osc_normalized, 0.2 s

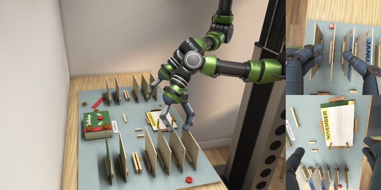R 421 -17 970, 15 0 -99, -99 0 -15, 120, tips 0 -69 145, 12 68 146, -12 68 147. L 440 219 977, 0 46 -89, 100 0 0, 37, tips 0 28 145, 12 -27 147, -12 -27 147. Base. Camera 726 867 1484, -21 -85 -48, -97 23 1

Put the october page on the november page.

[0.000, 0.000, 0.000, 0.000, 0.000, 0.000, -0.90, 0.000, 0.000, 0.000, 0.000, 0.000, 0.000, 0.000, 0.000, 0.000, 0.005, -0.005, -0.065, 0.014, 0.000, 0.014, 0.55, 0.000, -0.013, 0.000, 0.000, 0.015, 0.000, 0.000, 0.015, 0.000, 0.000, 0.000, 0.000]
